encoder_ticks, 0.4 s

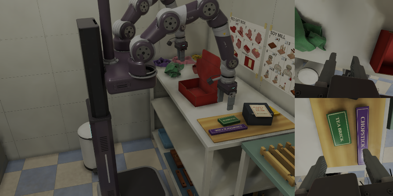R joints 10 45 16 97 0 20 -12, 457 -260 130, 1 0 -100, 2 -100 0, 77. L joints 20 43 13 96 4 24 -21, 473 328 170, 8 0 -100, 3 -100 0, 32. Torso joints 833. Base. Camera -213 -1230 768, 24 85 -47, 96 -29 -3
2166,2560,2235,3156,2052,2281,1913,77,2270,2533,2191,3146,2091,2321,1810,32,833,0,0,2048

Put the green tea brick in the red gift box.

2147,2715,2223,3009,2050,2285,1939,74,2270,2533,2191,3146,2092,2321,1809,32,833,0,0,2048
